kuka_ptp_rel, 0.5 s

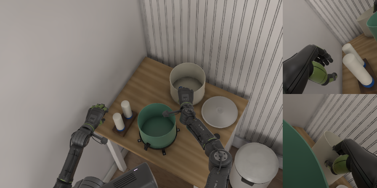R joints 73 0 -96 47 16 -27 76, 707 82 117, 43 17 -89, 82 32 46, 0, tips 17 42 123, 21 57 124, 4 50 122, -13 52 122, -28 54 109. L joints -15 38 23 124 37 -48 7, 455 400 174, 51 2 -86, -86 -1 -51, 31, tips 15 -24 125, 21 -70 125, 4 -70 125, -13 -71 122, -28 -72 109. Torso joints 362. Base. Camera -187 -221 1771, 44 26 -86, 36 -93 -10

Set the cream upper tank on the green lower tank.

R: PTP_REL {A1 0.77, A2 -0.02, A3 -2.09, A4 0.11, A5 0.14, A6 0.26, A7 2.19}
R: SET_index({index_x 0.0, index_y -2.0, index_z -0.6})
R: SET_middle({middle_x 0.3, middle_y -2.6, middle_z -0.2})
R: SET_ring({ring_x 0.0, ring_y -0.9, ring_z 0.0})
R: SET_little({little_x 0.6, little_y -1.1, little_z -0.6})
L: PTP_REL {A1 -0.24, A2 -0.23, A3 0.03, A4 -0.11, A5 0.00, A6 0.35, A7 -0.28}
L: GRIP(30.8)
SET_torso({t1 8.6})
